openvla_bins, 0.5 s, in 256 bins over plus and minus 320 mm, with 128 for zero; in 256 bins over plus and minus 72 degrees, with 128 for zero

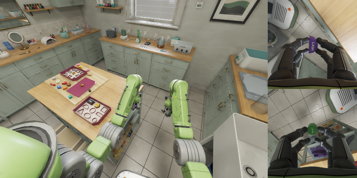R 249 167 730, 1 71 71, -79 43 -43, 25, tips 18 -20 146, 18 21 146, -18 14 145, -18 -14 145. L 3 132 764, 0 71 71, -27 -68 68, 17, tips 19 18 146, 18 -15 146, -18 -17 146, -18 17 146. Base. Head 15 45. Camera 737, 0 -71 -71

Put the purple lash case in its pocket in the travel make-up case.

128 128 128 128 128 128 21 128 128 128 128 128 128 128 128 128 128 128 128 128 128 128 128 128 128 4 128 127 128 128 128 128 128 128 128 128 128 128 85 138 128 128 128
